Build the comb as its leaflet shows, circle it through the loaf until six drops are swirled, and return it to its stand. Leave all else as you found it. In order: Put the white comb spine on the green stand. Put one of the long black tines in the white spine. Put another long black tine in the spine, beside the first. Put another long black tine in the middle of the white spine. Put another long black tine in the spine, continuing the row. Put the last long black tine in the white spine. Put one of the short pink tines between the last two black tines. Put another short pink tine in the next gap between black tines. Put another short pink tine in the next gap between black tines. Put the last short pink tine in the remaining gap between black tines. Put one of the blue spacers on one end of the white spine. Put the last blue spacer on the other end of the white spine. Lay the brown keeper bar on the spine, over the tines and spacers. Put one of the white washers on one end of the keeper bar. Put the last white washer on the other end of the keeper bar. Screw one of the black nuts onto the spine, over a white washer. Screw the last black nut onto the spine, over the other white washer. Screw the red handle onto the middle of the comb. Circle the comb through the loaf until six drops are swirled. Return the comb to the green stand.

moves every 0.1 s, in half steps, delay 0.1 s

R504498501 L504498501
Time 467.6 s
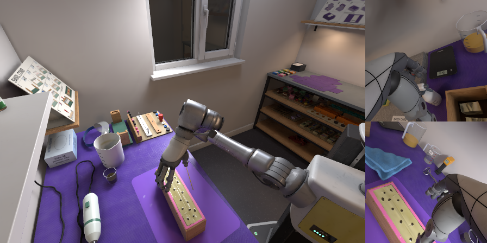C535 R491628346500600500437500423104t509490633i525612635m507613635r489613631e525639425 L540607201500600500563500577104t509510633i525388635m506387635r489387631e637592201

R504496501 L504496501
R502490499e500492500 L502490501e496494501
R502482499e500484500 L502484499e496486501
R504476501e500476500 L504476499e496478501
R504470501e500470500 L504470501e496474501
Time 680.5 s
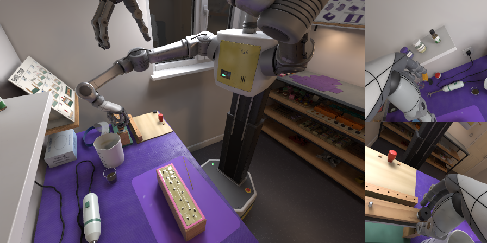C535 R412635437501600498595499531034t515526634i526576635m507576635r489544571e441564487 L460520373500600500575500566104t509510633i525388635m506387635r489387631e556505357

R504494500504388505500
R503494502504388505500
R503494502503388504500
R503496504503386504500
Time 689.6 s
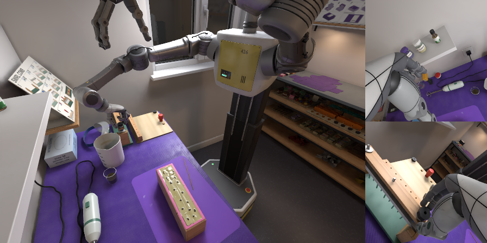C535 R412635437501600499551500586033t515526634i526575636m507576635r489543571e441556482 L460520373500600500575500566104t509510633i525388635m506387635r489387631e556504357

R502496501503386504500
R502494501502386501500
R502494501502388501500
R503496502501390503500
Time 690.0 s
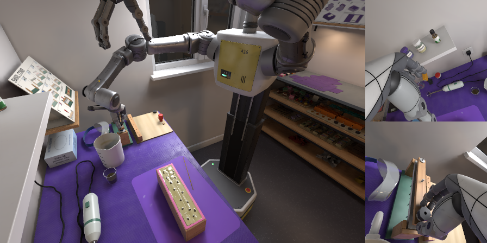C535 R412635437501600500469500595033t515526634i526575636m507576635r489543571e440544487 L460520373500600500575500566104t509510633i525388635m506387635r489387631e556504357

R503496502499388502500
R503496502500388500500
R503496502500390500500
R503496502498390499500
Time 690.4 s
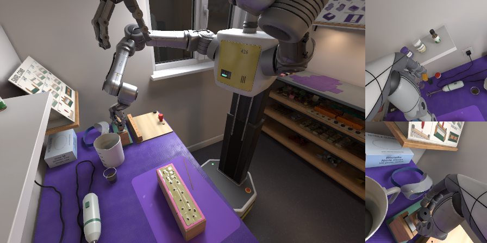C535 R412635437500600501408500540033t515526634i526575636m507576635r489543571e438535501 L460520373500600500575500566104t509510633i525388635m506387635r489387631e556504357

R502496501497388501500
R502496501497390501500i500497499m500499500
R502496501497424501500t501504500i500494499m500496500
R501496503497468501500i500494500m500495500
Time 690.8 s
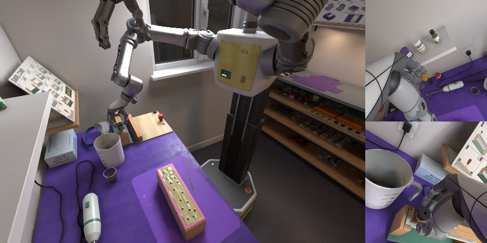C535 R412635437500600501408500461032t515526634i526574635m507575635r489543571e438531518 L460520373500600500575500566104t509510633i525388635m506387635r489387631e556504357

Rt501504500m500495500
Rt501504500i500501500m500495500
R503498499498502499500
Ri499496499m500499499
